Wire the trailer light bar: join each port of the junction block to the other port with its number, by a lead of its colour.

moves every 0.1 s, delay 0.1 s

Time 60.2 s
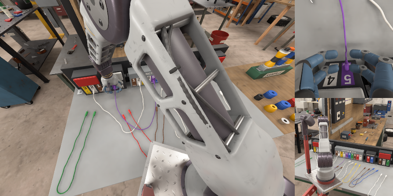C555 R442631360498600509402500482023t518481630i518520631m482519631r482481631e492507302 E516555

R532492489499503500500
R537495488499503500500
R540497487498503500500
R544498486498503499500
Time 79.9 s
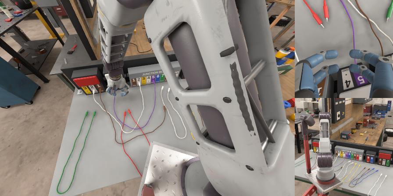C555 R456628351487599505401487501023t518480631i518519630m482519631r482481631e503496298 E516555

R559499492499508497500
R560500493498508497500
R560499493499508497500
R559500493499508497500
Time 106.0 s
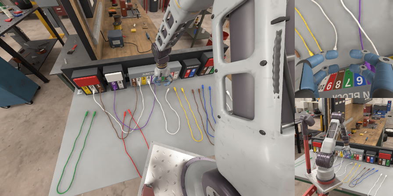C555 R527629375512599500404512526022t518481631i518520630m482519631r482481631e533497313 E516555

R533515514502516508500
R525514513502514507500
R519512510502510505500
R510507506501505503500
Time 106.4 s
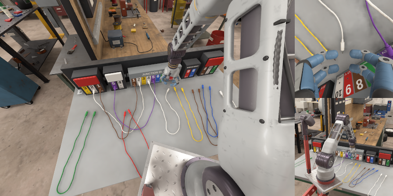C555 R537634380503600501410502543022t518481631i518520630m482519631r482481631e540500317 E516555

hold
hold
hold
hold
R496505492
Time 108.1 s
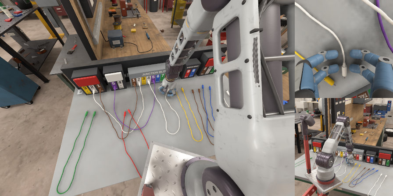C555 R533650369501600502411500545022t518481631i518520630m482519631r482481631e538506322 E516555

hold
R500501500t500501500i500499500m500498500r500502500
Rt500504500i500495500m500495500r500505500
Rm500495500r500505500
Rt500504500i500495500m500495500r500505500
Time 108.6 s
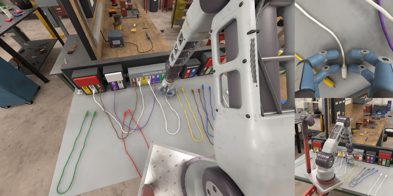C555 R533651370501600502411500545016t518484630i518516630m482516631r482485631e538507323 E516555

Ri500496501m500495500r500505500
Rt500503501i500496501m500495500r500505500
Ri500495501m500499500r500501500
Rt500504500i500495500m500500499
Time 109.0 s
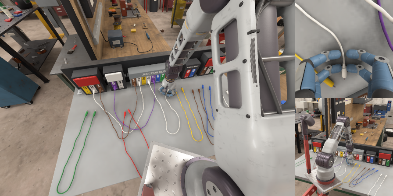C555 R533651370501600502411500545008t518488631i518511631m482513631r482488631e538507323 E516555

Rt500504500i500495500r500500499
Rt500504500i500495500
Rt500504500i500495500
Rt500504500i500495500
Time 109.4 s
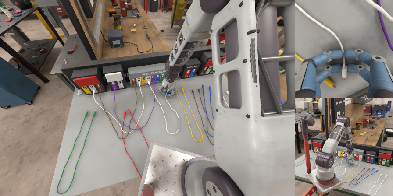C555 R533651370501600502411500545000t518491631i518507631m482513631r482487631e538507323 E516555

Rt500504500i500497500
Rt500506495i500489493m500489494r500511494
Rt500514489i500478483m500479486r500522485
Rt500519484i500471475m500472479r500528478
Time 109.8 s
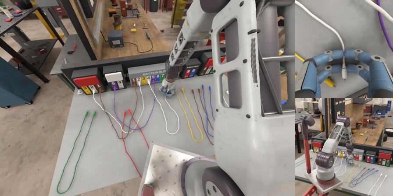C555 R533651370501600502411500545000t518493630i518506630m482511629r482489630e538507323 E516555

R500500500m500474480r500527479
R498495499i500473477m500474481r500526480
R496488499
R493480499500499500500
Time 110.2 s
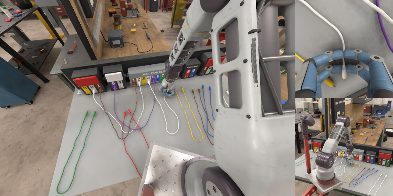C555 R532650369501600502411500545000t518493630i518506630m482510629r482489629e538506322 E516555

R490475498500498501500
R485470496500496501500
R479466495501493502500
R470466493501490503500
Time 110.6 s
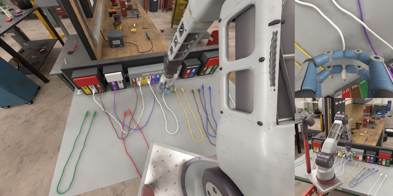C555 R526637368500600503408499540000t518493630i518506630m482510629r482489629e536497314 E516555

R461469490500489503500
R452478488500488503500
R447487486500488503500
R444495484500488504500
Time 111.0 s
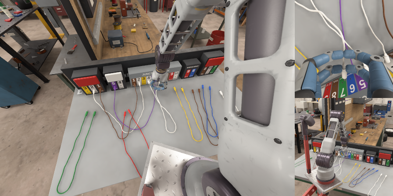C555 R508628363495600503403495524000t518493630i518506630m482510629r482489629e528492306 E516555

R443498484500488504500
R443500484501487504500
R443500485501487504500
R443501485500488504500
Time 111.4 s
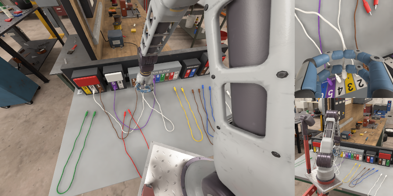C555 R484627356490599502401490507000t518493630i518506630m482510629r482489629e517492302 E516555

R443503485500488504500
R445509487500488503500
R448515490501488503500
R458523494500490503500
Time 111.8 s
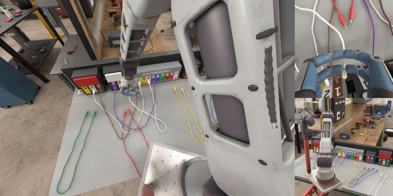C555 R464629351486599501401486492000t518493630i518506630m482510629r482489629e509495301 E516555

R469526497500491503500
R481525501500494503500
R488520501
R495511502501499501500
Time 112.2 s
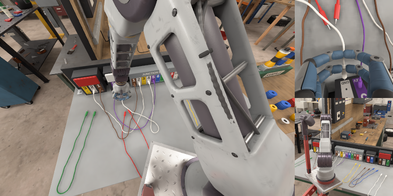C555 R452640350483598499403483481000t518493630i518506630m482510629r482489629e498505305 E516555

hold
hold
hold
R499500509499500500500
R497501519
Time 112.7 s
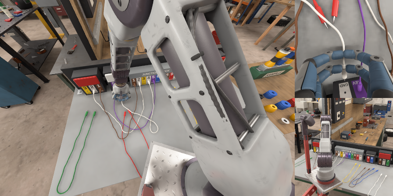C555 R452641350482598500403483481000t518493630i518506630m482510629r482489629e498506306 E516555

R496501525498500500500
R495501524
R496500521499500500500
R497501515
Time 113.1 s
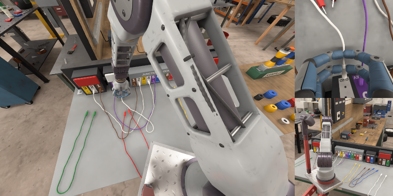C555 R450641360482598497403482481000t518493630i518506630m482510629r482489629e498511311 E516555

R498500510
R498501507
R499500505
R499500505
